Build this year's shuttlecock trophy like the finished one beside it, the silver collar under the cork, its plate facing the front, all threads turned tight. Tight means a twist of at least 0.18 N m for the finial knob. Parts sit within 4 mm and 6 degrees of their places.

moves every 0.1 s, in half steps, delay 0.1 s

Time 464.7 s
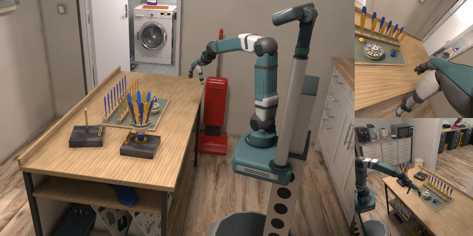C526 R532661706499600500446500584096t515488623i521606624m504606625e599589612

hold
Rm500498500
Ri498500500m500481499
Ri496500500m500456485
Ri495500500m501445462
Rm502458456
Ri498500500m502481468
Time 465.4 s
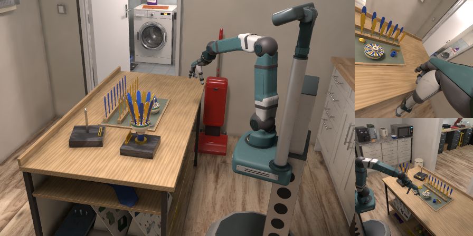C526 R532661706499600500446500584077t515488623i517605624m505554600e599589612

Rm501495486
Rm501499493
Rm500500495
R500498500m500500497
R500490500e500490500
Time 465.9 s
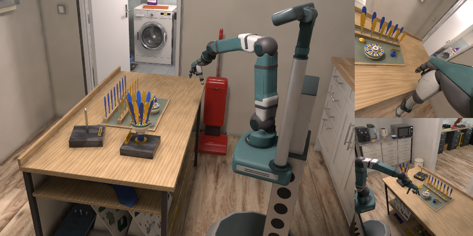C526 R532661706499600500446500584072t515488623i516605624m506544575e599589612

R500480500e500478500
R500470500e500468500
R500462500e500462500
R500454500e500458500
R500446500e501456499
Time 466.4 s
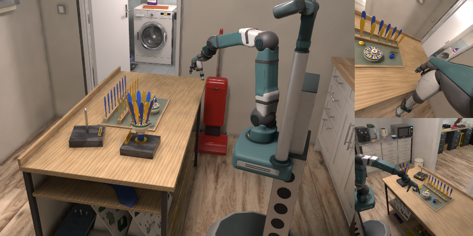C526 R532654706499600500446500584072t515488623i516605624m506544575e599583612

R500448500e501456499
R500456500e500456500
R500458500e500456500
R500458500e500456500
R500456500e500458500
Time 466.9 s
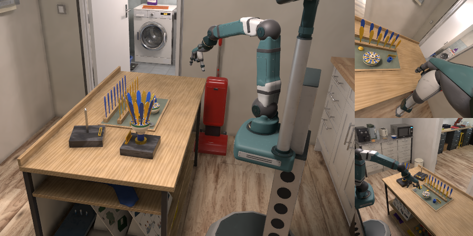C526 R532641706499600500446500584072t515488623i516605624m506544575e599571611

R500456500e500458500
R500458500e500458500
R500458500e500458500
R500460500e500458500
R500458500e500458500
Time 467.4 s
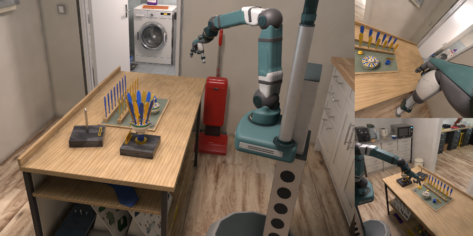C526 R532629706499600500446500584072t515488623i516605624m506544575e599560611

R500460500e499458501
R500458500e500458500
R500458500e500458500
R500458500e500458500
R500458500e500458500
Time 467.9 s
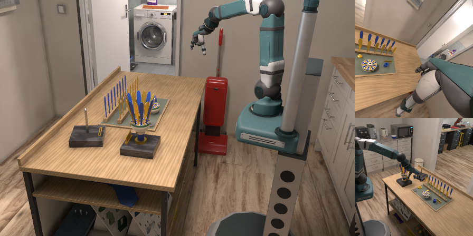C526 R532618706499600500446500584072t515488623i516605624m506544575e599549611

R500458500e500458500
R500460500e500458500
R500458500e500458500
R500458500e500458500
R500462500e499458501
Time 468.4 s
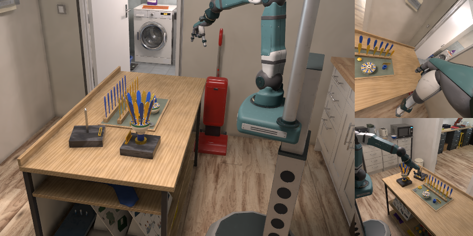C526 R532607706499600500446500584072t515488623i516605624m506544575e599538611

R500470500e497458503
R500480500e497470503
hold
hold
hold
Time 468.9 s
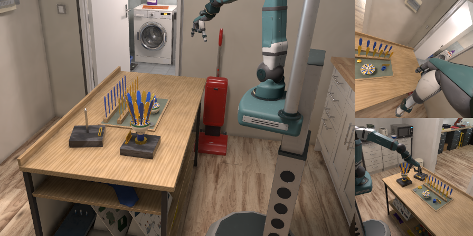C526 R532602706499600500446500584072t515488623i516605624m506544575e599529612

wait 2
B500500499
B500500495
B500500488
B500500480
R501500501 B500500472
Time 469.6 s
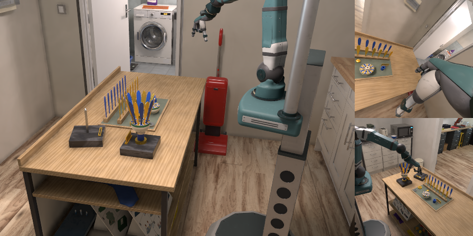C526 R534601707499600500448500585072t515488623i516605624m506544575e599529612

B500500465
R501500501 B500500459
B500500453
B500500447
B500500441
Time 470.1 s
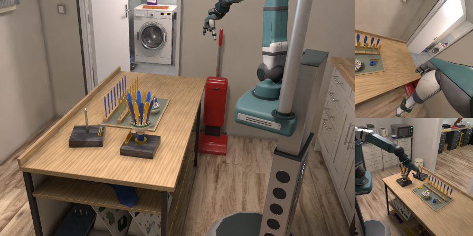C526 R550601718499600500459500591072t515488623i516605624m506544575e601529615

R501498501 B500500436
B500500432
B500500428
B500500423
B500500420
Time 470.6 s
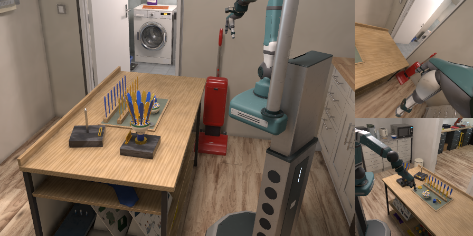C526 R581601731499600500483500598072t515488623i516605624m506544575e606529618

B500500418
B500500417
B500500414
B500500414
B500500414
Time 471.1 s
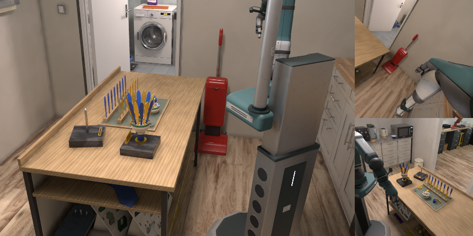C526 R623601736499600500513500599072t515488623i516605624m506544575e613529621

R501500499 B500500415
B500500416
B500500417
B500500420
B500500423
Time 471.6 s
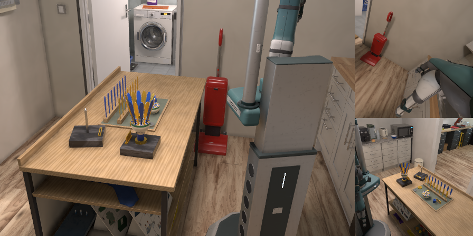C526 R666601727499600500543500590072t515488623i516605624m506544575e621529621

B500500428
B500500432
B500500437
R500500500 B500500441
B500500447
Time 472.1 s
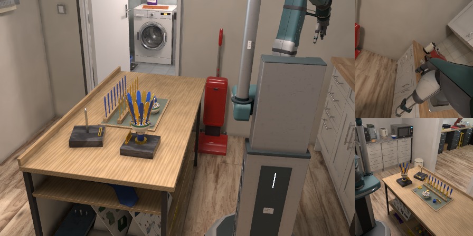C526 R699601710499600501565500576072t515488623i516605624m506544575e627529620

B500500453
R500500500 B500500461
B500500467
B500500474
R500500500 B500500480
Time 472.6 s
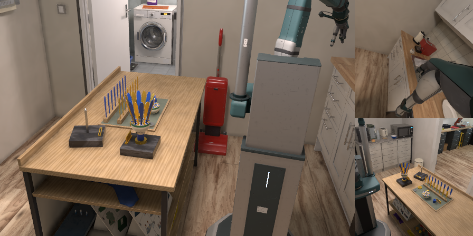C526 R716601696500600501577500564072t515488623i516605624m506544575e631529618

B500500488
R499500501
B502500504
B505500512
B509500522
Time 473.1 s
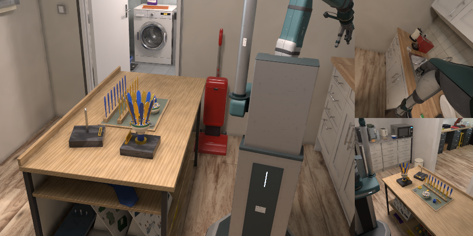C526 R720601692500600501579500561072t515488623i516605624m506544575e632529618

R500500503 B513500530
B517501538
B520501546
R499500501 B523501553
B526501559
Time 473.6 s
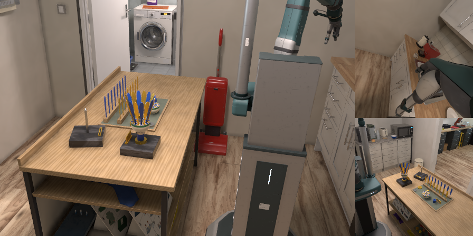C526 R710601711499600501571500570072t515488623i516605624m506544575e631529626

B529502565
B532502571
R499500501 B533502574
B535502577
B536503581
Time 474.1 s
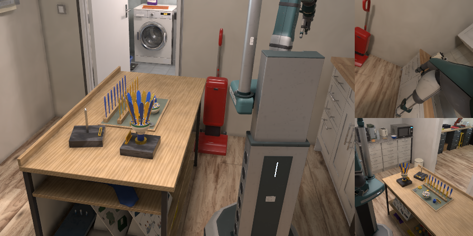C526 R682601745499600501552500585072t515488623i516605624m506544575e627529644

R499500501 B537503584
B537503584
B537503582
B537503582
B536503581
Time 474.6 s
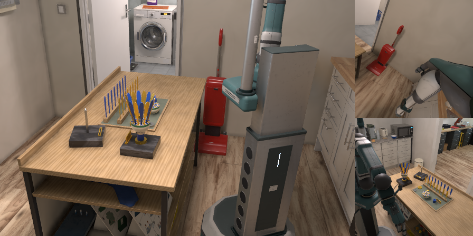C526 R637601777499600500524500597072t515488623i516605624m506544575e615529664

B534503578
B533503574
B531503569
B529502563
B526502557
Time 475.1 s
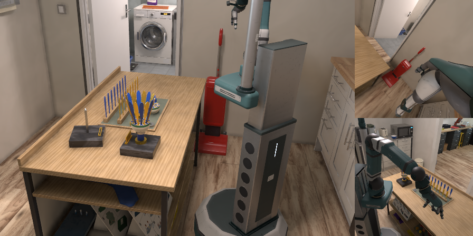C526 R588601793499600500495500600072t515488623i516605624m506544575e600529678

B523502551
R501500499 B520502545
B517501537
B513501529
B509501522
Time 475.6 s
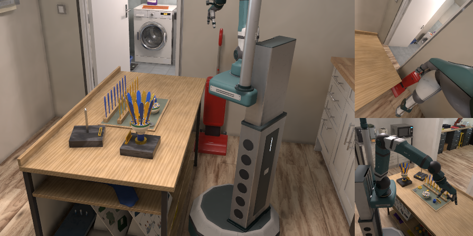C526 R555601795499600500477500597072t515488623i516605624m506544575e588529685

R501498499 B505501514
R503498500
hold
hold
hold
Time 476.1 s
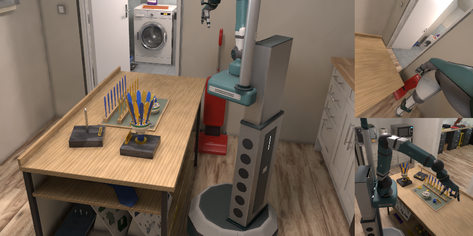C526 R548601795499600500473500596072t515488623i516605624m506544575e585529686

R489510486500498500500 B500500500
R478522471500494500500
R465534456499490501500
R457542444499490501500
R450548434499490504500
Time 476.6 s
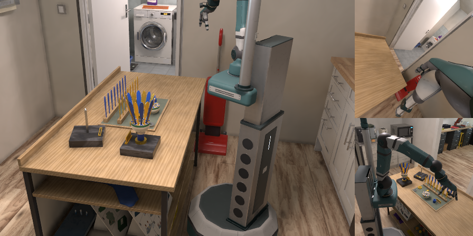C526 R544605790499600499469500595072t515488623i516605624m506544575e585529683

R445552428497488506500t500505501i499495501
R442554425497488506500t500512501i499489501
R441556424494490506500t500513501i500487501
R441556424493490507500t500513500i500487500
R441556424494490508500t500505501i500494501
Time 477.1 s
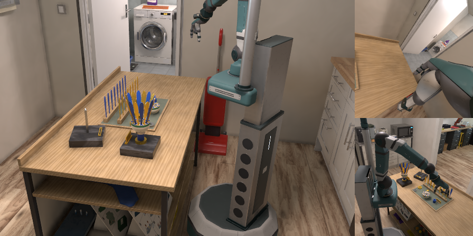C526 R531620771495600497460501591056t515498624i515595625m506544575e586529678

R441556424494490508500t500518500i501482500m500500497
R439556422494488508500t500507500i500493500m500500499
R439556422494488508500t501517499i501484499m500500498
R439556422493488507500t500494500i500508500m500500502
R441554424493488507500
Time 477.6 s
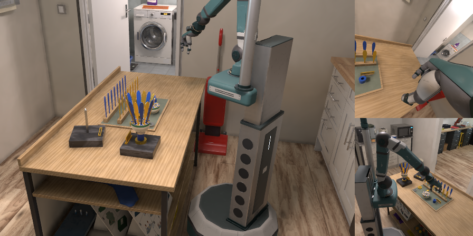C526 R515635752489599491450502587032t516514625i516578626m506544573e584529680

R441554424494488508500t499490500i499511500
R439556422494488508500
R439556422494488508500
R439556422494488508500
R441556421493488510500
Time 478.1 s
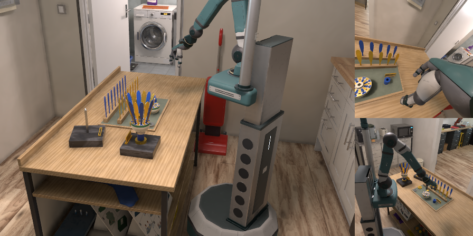C526 R500649732484597485441503581043t515507625i515587626m506544575e574530686

R441556421491488508500
R439556422493488507500
R439556422493488510500
R441556421493488510500
R441556421494488508500
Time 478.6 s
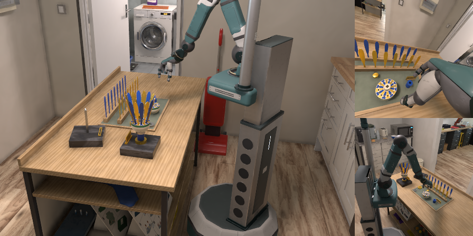C526 R485664712479595477432503573043t515507625i515587626m506544575e555536690

R441556424493488507500
R443558424491490508500
R442558423493490510500
R442558423494488508500
R442558425494488508500
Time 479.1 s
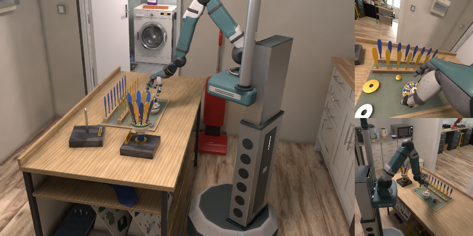C526 R470679692476592468424503565043t515507625i515587626m506544575e534548687

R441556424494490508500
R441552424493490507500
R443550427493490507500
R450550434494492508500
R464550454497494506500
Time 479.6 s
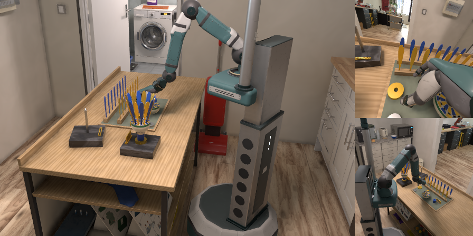C526 R455693673474588461418501557043t515507625i515587626m506544575e519564678

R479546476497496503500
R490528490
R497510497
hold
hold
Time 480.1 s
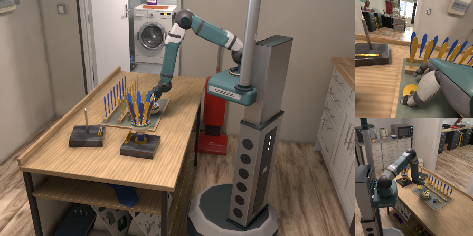C526 R449703666473587458416500555043t515507625i515587626m506544575e513574675

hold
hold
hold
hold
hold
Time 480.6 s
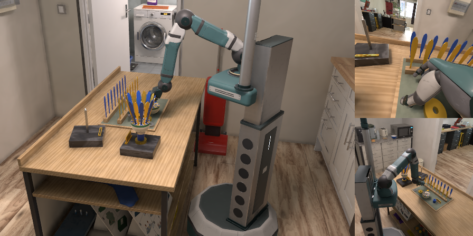C526 R449702666473587458416500555043t515507625i515587626m506544575e513574675

R510492510500500500500
R521486522501502499500
R535490533504502499500
R543498542506502497500
R547500546506504494500
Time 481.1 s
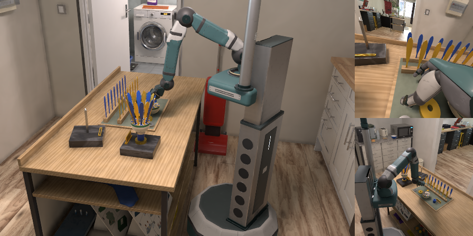C526 R454701670473587460417500556043t515507625i515587626m506544575e514571677

R547500549507504493500
R539504540
R529512527504502499500
R515510516
R504504507501500499500
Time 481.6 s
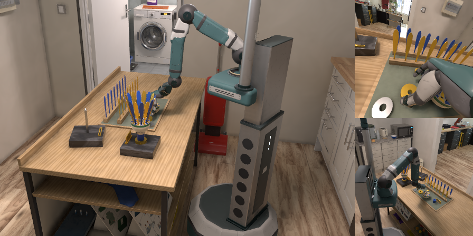C526 R464702680475590465419500558043t515507625i515587626m506544575e516569683

hold
R500500500
R500502500
R501514501
R503526500
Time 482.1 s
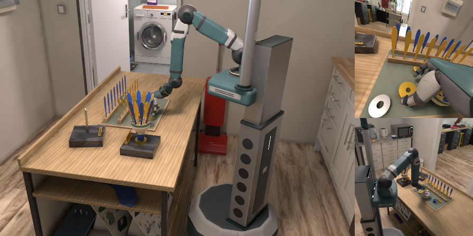C526 R465703681475591466419500558043t515507625i515587626m506544575e516569684

R503528500
R500522500
R501520501
R501518501
hold
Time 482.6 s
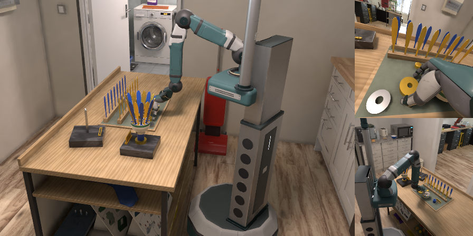C526 R465709681475591466419500558043t515507625i515587626m506544575e512575684

R500504500
R500500500
Rt500504500i500496500
hold
Ri500496500
Rt500503500i500496500
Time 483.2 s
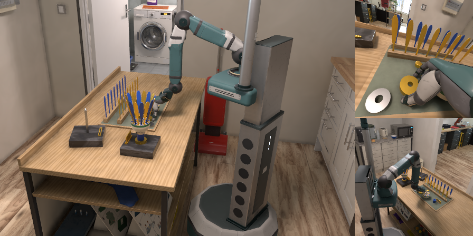C526 R465710681475591466419500558040t515509625i515584626m506544575e512577684

Rt500503500i500495500
hold
Rt500503500i500495500
Rt500503500i500495500
Rt500499500i500499500
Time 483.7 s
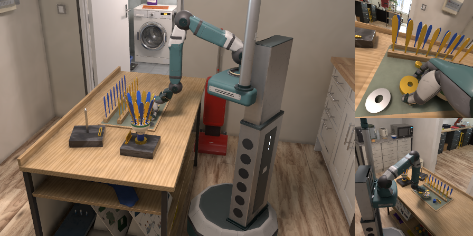C526 R465710681475591466419500558034t515513625i515578626m506544575e512576684

Rt501504499i501495499m500500499
Rt501510499i501490499m500500497
Rt501514498i501487498
Rm500500497
Rt501515498i501486497m500500497
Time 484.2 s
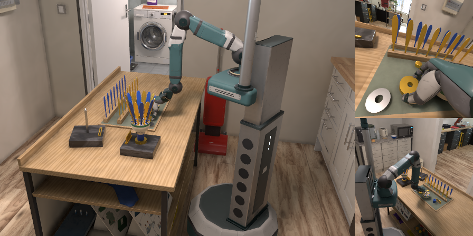C526 R465710681475591466419500558031t515514624i515576625m506544572e512577684

Rm500500497
Rm500500497
Ri502486498m500500497
R500488500
R500470500m500500497
R490454490500498500500
R475448474500494500500m500500497
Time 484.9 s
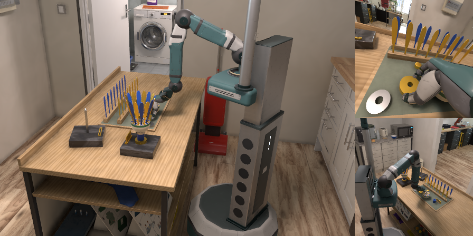C526 R465708681475591466419500558031t515514624i515576625m506544566e513574684

R457450453500488500500
R440456435500484500500
R433456425500484500500m500501499
R431454425500484500500
R429452427500486500500
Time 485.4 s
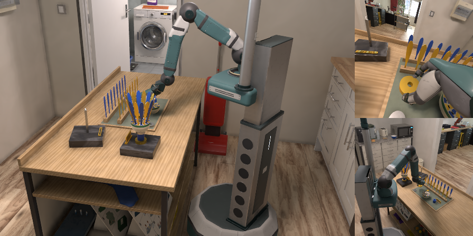C526 R453695668479591464413500549031t515514624i515576625m506544563e518565676

R426450429499486501500
R423450435499488501500
R419452442499490501500
R416454445500492500500
R415454446500492500500
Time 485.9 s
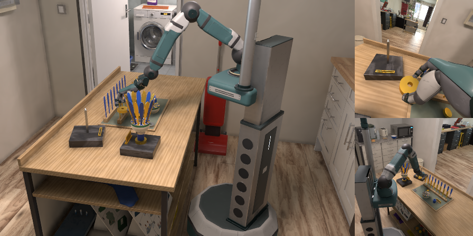C526 R433682651483591462408499539031t515514624i515576625m506545563e519564668

R415454446499494501500
R413454447499494501500
R413454447499494501500
R415454449499494501500
R420458452
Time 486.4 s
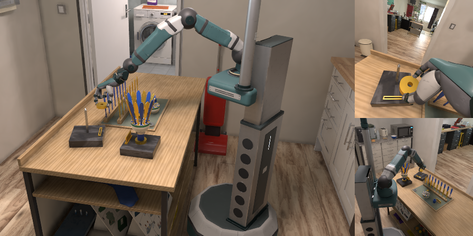C526 R410671637486591460406500533031t515514624i515576625m506545563e515571663

R429466458499496501500
R447486471
R472512485
R492522494
R499512499
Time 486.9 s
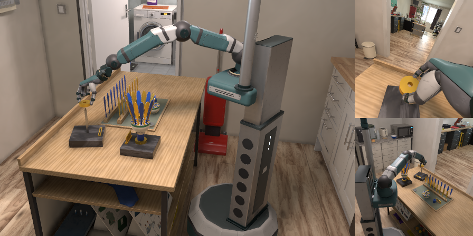C526 R394666627487591460405500530031t515514624i515576625m506545563e509585659

hold
hold
hold
R501502501
R501506501
R503508500
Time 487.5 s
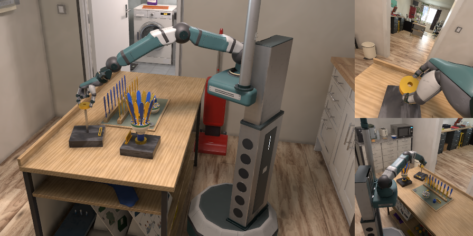C526 R394668627487590459405500531031t515514624i515576625m506545563e509586659

R503510500
R501510499
R500510500
R500510500
R501510501
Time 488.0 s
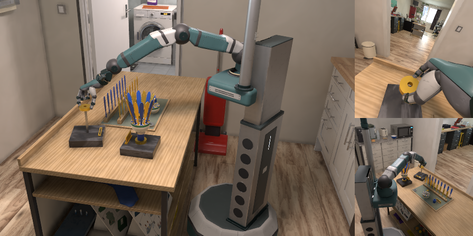C526 R394670627487590459405500531031t515514624i515576625m506545563e508588659

R501510501
R500510500
R500508500
hold
hold
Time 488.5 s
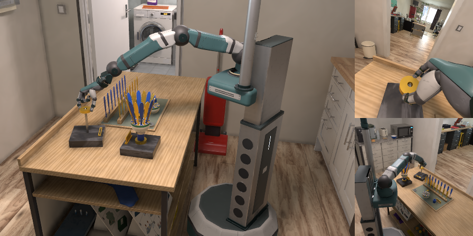C526 R394673627487590459405500531031t515514624i515576625m506545563e508590659

hold
R500512500
R500528500
R501542501
R501548501
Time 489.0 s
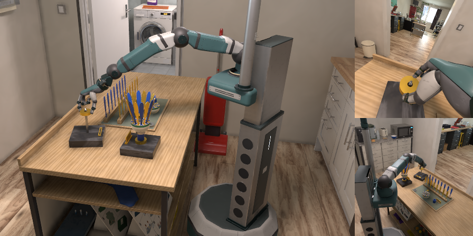C526 R394677627487590459405500531031t515514624i515576625m506545563e507592659

R501554501
R500558500
R500562500
R500560500
R501552501
